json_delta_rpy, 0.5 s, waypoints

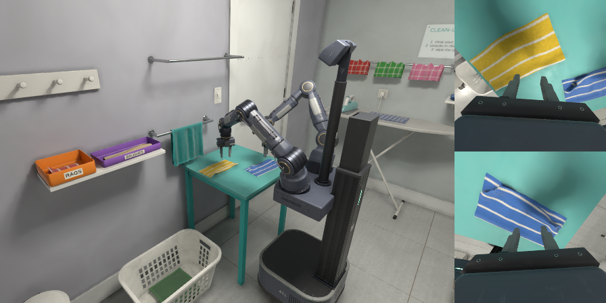R 415 -96 93, 0 0 -100, 45 -89 0, 44. L 581 121 99, -1 0 -100, -53 -85 1, 44. Base. Camera -467 1231 796, 62 -67 -40, -73 -69 1

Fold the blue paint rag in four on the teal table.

{"right": {"position": {"x": -6.4, "y": 25.0, "z": -41.0}, "rotation": {"roll": 0.1, "pitch": 0.1, "yaw": -32.2}}, "left": {"position": {"x": 41.8, "y": 26.6, "z": -47.2}, "rotation": {"roll": 0.6, "pitch": -0.3, "yaw": 32.6}}, "base": {"forward": -0.1, "left": 0.1, "turn_left": 0.0}}
